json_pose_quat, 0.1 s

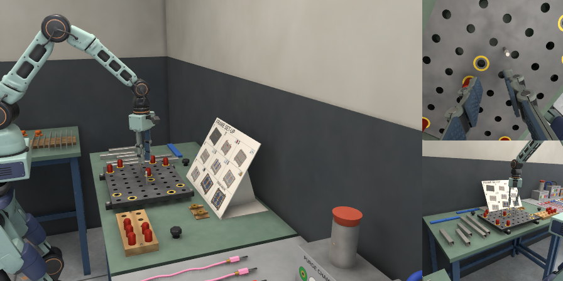R 522 -55 947, 0 0 -100, -74 -68 0, 34. Base. Camera 215 -1489 1454, 37 88 -29, 92 -39 -1
{"arm": {"position": [0.522, -0.055, 0.947], "rotation": [0.000, 0.916, -0.402, 0.003], "gripper": 0.034}, "base": [0.000, 0.000, 0.000]}

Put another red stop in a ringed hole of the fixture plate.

{"arm": {"position": [0.502, -0.104, 0.950], "rotation": [0.001, 0.916, -0.402, 0.001]}}
